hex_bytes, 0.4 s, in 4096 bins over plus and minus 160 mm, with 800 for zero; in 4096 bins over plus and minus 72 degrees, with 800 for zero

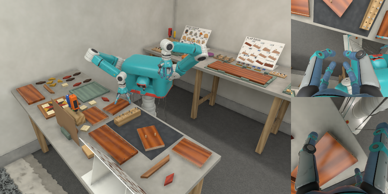R -201 935 1482, 0 100 1, 78 0 -62, 126, tips 0 -73 123, 96 0 109, 0 73 123, -96 0 109. L 125 619 1266, -1 100 -1, -98 -1 -22, 30, tips 0 22 123, 22 0 123, 0 -22 123, -22 0 123. Base. Camera 967, -1 52 85, 100 2 0

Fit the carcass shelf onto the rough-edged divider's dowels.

8038038DA800800800000800800800800800800800800800800800800800800800800800800C22800800800800800800800800800800800800800800800
